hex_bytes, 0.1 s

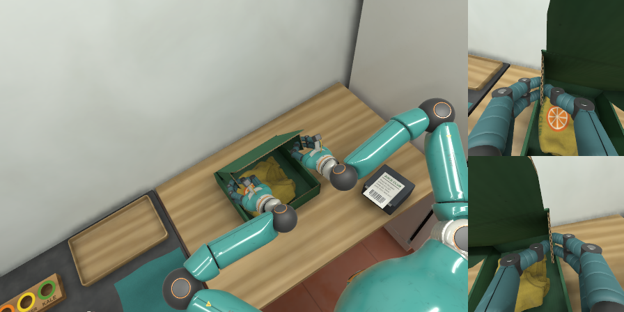R 64 967 659, -44 43 79, 89 11 43, 0, tips 0 0 143, 12 14 146, -12 16 146. L -130 968 537, -55 42 72, 77 -8 64, 0, tips 0 3 143, 12 -13 146, -12 -13 145. Base. Camera 1189, -12 83 54, 99 15 0

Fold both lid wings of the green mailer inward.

7AF80F7E880A851800FFF8008008008008008008008008007AF7F67E87ED8437F7FFF800800800800800800800800800800800800
